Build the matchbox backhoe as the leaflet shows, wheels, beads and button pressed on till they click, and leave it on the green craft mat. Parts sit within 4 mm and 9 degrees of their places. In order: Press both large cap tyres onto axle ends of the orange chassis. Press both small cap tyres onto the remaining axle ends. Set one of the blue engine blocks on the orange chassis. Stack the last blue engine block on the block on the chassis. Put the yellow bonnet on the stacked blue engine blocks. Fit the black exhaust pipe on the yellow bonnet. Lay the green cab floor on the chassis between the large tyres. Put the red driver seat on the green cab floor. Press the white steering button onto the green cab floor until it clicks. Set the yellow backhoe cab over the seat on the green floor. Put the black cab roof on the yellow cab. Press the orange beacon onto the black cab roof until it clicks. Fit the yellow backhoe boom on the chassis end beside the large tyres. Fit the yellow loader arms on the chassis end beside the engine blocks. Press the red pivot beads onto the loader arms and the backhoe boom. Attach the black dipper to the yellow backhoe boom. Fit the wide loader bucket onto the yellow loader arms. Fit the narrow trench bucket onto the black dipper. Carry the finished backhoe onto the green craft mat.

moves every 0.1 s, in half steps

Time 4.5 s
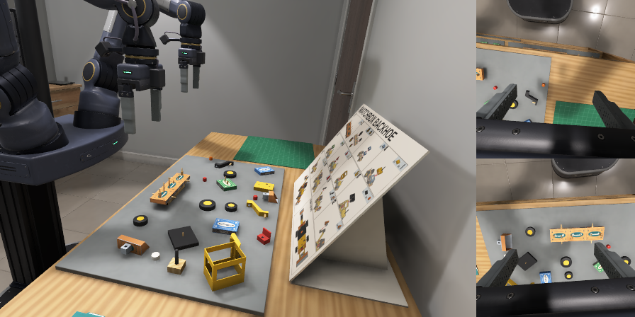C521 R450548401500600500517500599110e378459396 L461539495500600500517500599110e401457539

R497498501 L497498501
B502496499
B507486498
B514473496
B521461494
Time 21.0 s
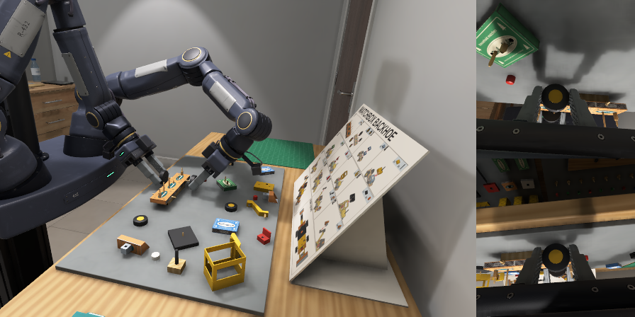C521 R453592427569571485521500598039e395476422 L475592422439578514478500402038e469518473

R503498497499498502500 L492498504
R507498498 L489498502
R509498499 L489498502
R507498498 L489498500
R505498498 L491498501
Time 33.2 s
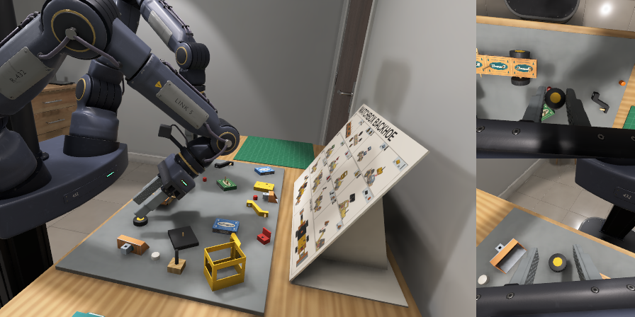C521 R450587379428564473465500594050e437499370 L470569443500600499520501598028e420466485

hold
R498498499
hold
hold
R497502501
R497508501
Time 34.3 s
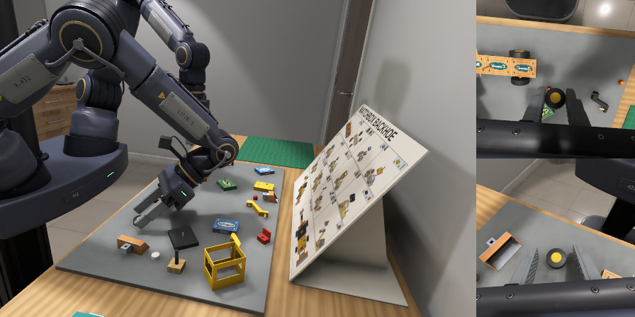C521 R450593379428564473465500594050e440502371 L470569443500600500520500598028e420466485

R497510501
hold
hold
R500498500501500498460
R500500500501500498460
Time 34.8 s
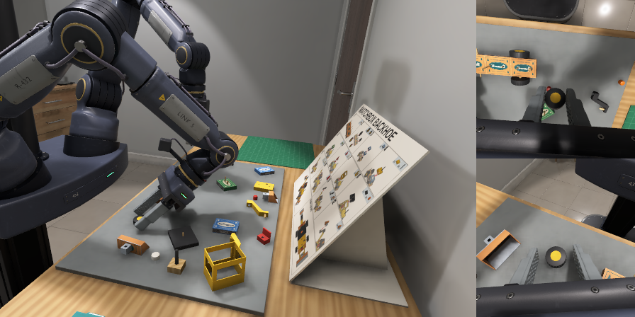C521 R450594379429565473465500594050e440503371 L470569443500600500520500598028e420466485

R498500499500500500460
hold
R498498499500500500460
R498498499500500500469
hold
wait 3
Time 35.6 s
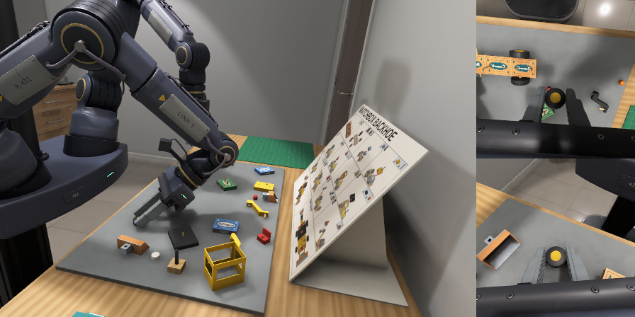C521 R450594379428565473465500594029e440503371 L470569443500600500520500598028e420466485

R497490501 L494490494499500491500
R499480502502500501500 L488480487496500480500
R501468504508496501500 L480468478492500468500
R504460506514490503500 L477464469487500459500
R512454513528480505500 L475474464480502461500
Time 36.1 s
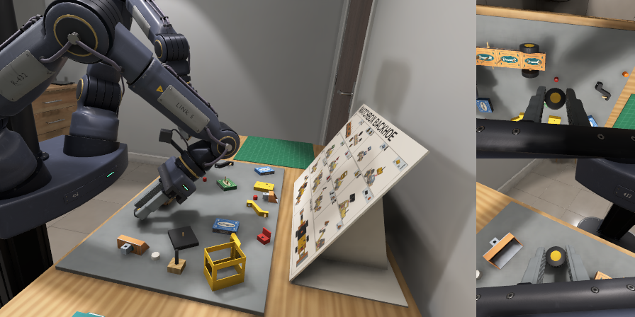C521 R451588380429565474462494592029e438500370 L467563438522597494520501598028e410464491

R519456517542470508500 L475486464475502468500
R519472517545468509500 L473494461470502470500
R516488514547466510500 L467498455465504467500
R516498514552462510500 L465500454472502471500
R517498517559458508500 L463500453483500475500
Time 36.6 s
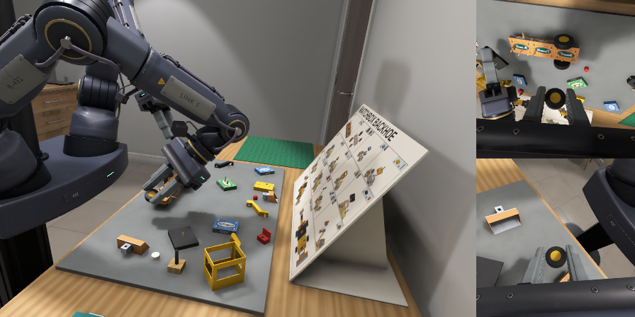C521 R456582384430569482439455565029e438501365 L459562427549582469526520594028e401463497

R519500519563452507500 L460500444500496475500
R521500520568446505500 L453500433517490474500
R521500520571444504500 L457514434524488479500
R521498520569444503500e508534471 L463534447522490484500e476508362
R522500522568444500500 L473562463514494490500e475520366
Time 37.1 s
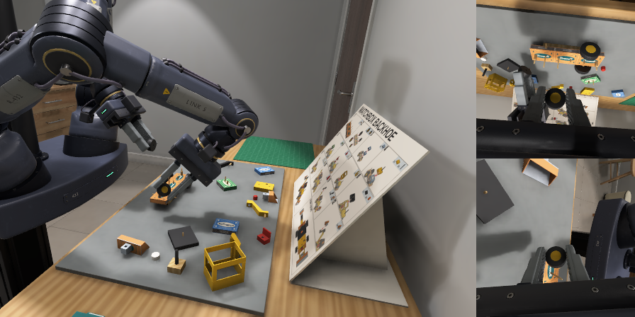C521 R462582389433573492426432500029e439508358 L449564413565574481523505597028e397462469

R522500522568444498500 L479586474
R522500521567442496500 L487592483
R522498521565442495500 L488586487
R519498519559448495500 L493568489
R515500518551456494500 L503552492
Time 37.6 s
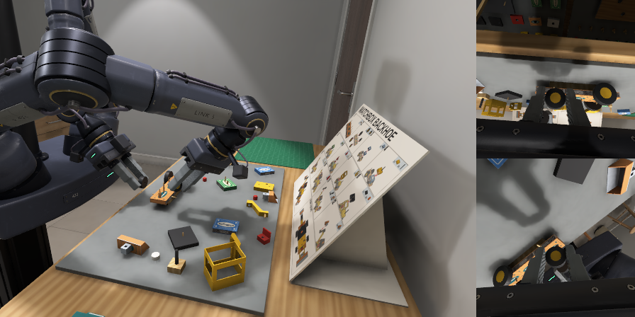C521 R469582395436576505449462422029e442517353 L445588406568572486521500598028e393472438

R517514519545460492500 L510536497
R518530521543462492500 L511522500
R510540518536468494500 L506508500
R501544515528476493500 L502500501
R494534513515486495500
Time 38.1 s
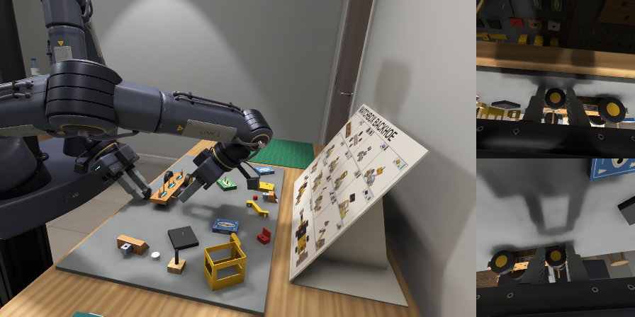C521 R472590399438577513477498403029e444526352 L447594405567572485521500598028e396476432

R489522507505494498500
R490510503
hold
hold
hold
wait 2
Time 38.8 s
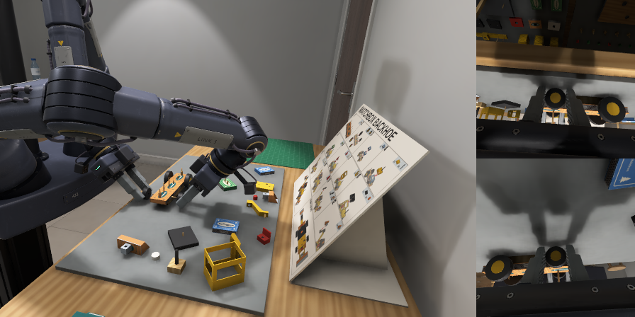C521 R471593400438578513479500402029e444527351 L447594405567572485521500598028e396476433

R501498504
hold
hold
hold
R496500501 L502498501
R494500500500498500500 L504498501499500497500
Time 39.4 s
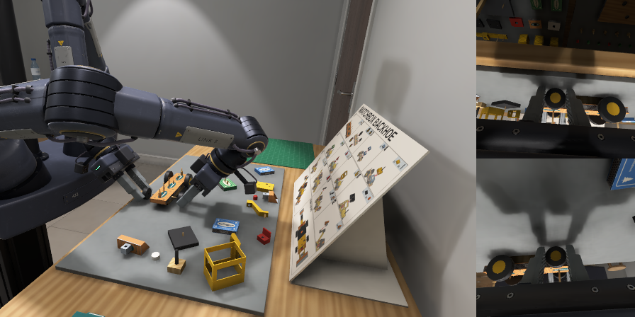C521 R471593400438578513479500402029e444527351 L448594405567572485521500598028e396476433

R493498502 L504498501
R492498504499498502500 L504498501
R490498503 L508498501
R489498502 L511498500
R490498503 L507498498
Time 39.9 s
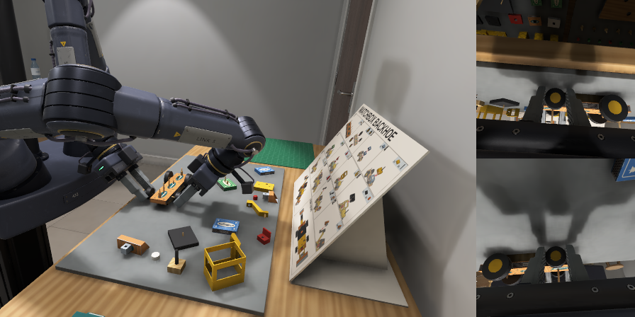C521 R469593401437577512481500402029e444527351 L450594405568572485521500598028e397476432

R492498504 L504498499
R495498502
hold
hold
R496500501 L501500503
R493500502 L504500501
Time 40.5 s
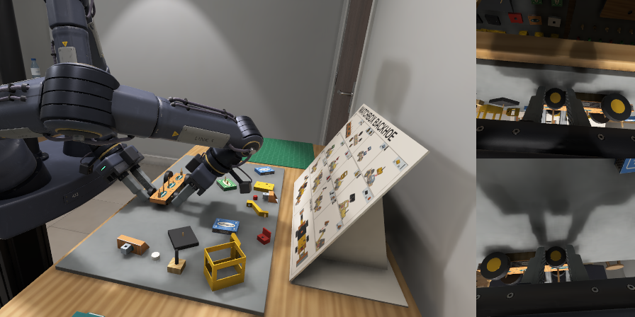C521 R468593401437577512481500402029e443526350 L451594405568572485521500598028e398477432

R489498502 L507500498
R486498504 L511498500
R483498505500500500500 L513498498
R479498505 L520498498
R477500507 L522498497e505506493
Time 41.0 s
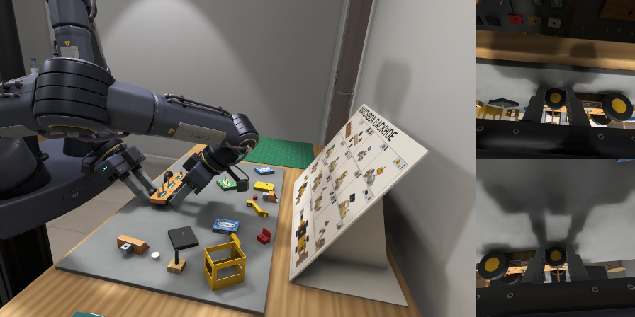C521 R467593401439579512480500402029e442525349 L452594404567573485522500598029e399476433

R477502507 L522498497
L524498498
hold
R476502509
hold
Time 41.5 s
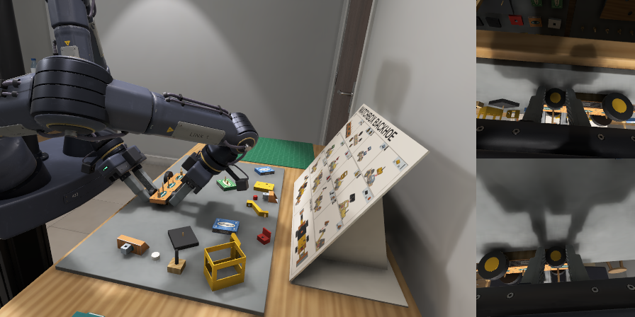C521 R467593401440579512479500402029e442524348 L452594404566573485522500598028e398476433

hold
R478502507 L520496498
R483502507 L515496499
R488502504 L511498500
R492502504 L504498501
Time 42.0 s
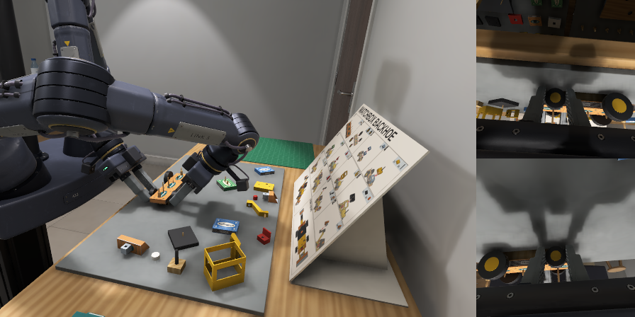C521 R467593401439578512480500402029e442525349 L452594404567573485522500598028e398477433

R497502503 L499498502
R499502502 L497498501
hold
R500500500
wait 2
R500500500498500499511 L496498501501502498511
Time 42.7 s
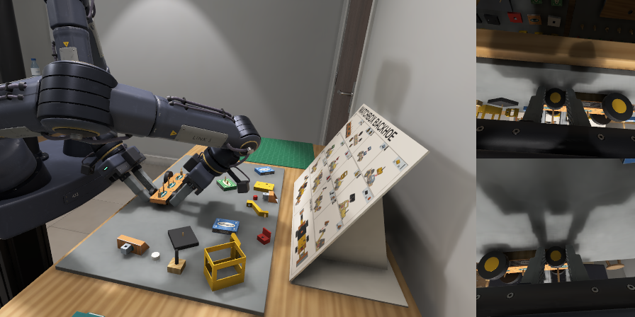C521 R467593401437577512480500402029e443526350 L452594404568572485521500598028e398477432

hold
hold
L497498501498500499500
hold
hold
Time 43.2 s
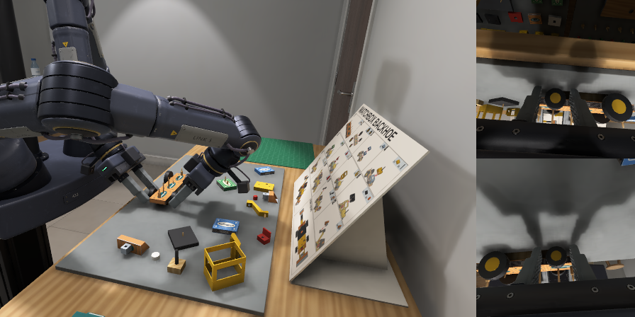C521 R467593401437577512480499402040e443526350 L452594404568572485521500598039e398477432

R502494501 L492494504
R508486501 L485484505
R515478499501500498500 L478470507
R523472495 L478456509499498502500
R529474489499500491500 L489438513498496506521
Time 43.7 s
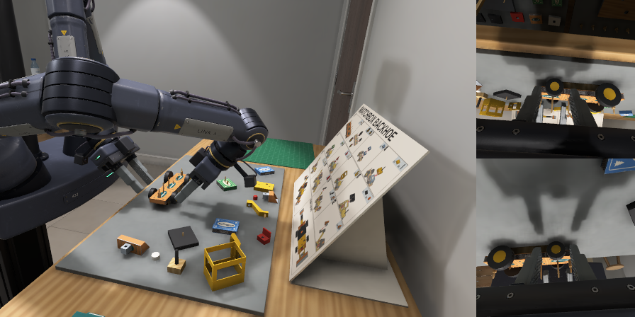C521 R471588400439578512480500402040e443525351 L447586406567572485521501598039e395472439

R533486480496498482500 L507416517498494512500
R536496470495498471520e486480480 L529422525497490516500
R546500459493498459500 L548448534496490518500
R556502450491500452500 L566474546495488520500
R560502445491500448500 L586490562494486523500
